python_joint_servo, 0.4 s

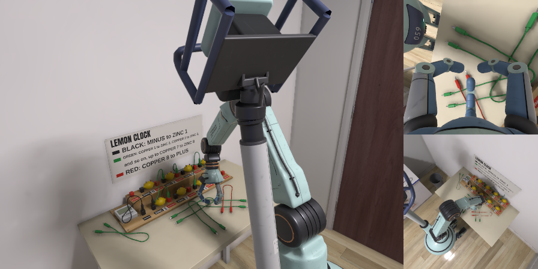R joints 11 17 112 14 62 -9, 340 -20 68, -30 25 -92, 93 -14 -34, 28, tips 0 -22 133, 19 11 132, -19 11 133. Torso joints 195. Base. Camera -300 563 697, 72 -60 -34, -65 -76 -4
arm.servo_j([0.188, 0.293, 1.950, 0.253, 1.088, -0.163])
arm.gripper.move(0.028)
arm.move_thumb(0.000, -0.022, 0.133)
arm.move_index(0.019, 0.011, 0.132)
arm.move_middle(-0.019, 0.011, 0.133)
torso.move(0.195)
base.move(0.000, 0.000, 0.000)

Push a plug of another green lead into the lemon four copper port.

arm.servo_j([-0.040, 0.404, 1.931, 0.087, 1.168, 0.088])
arm.move_thumb(0.000, -0.021, 0.132)
arm.move_index(0.019, 0.012, 0.133)
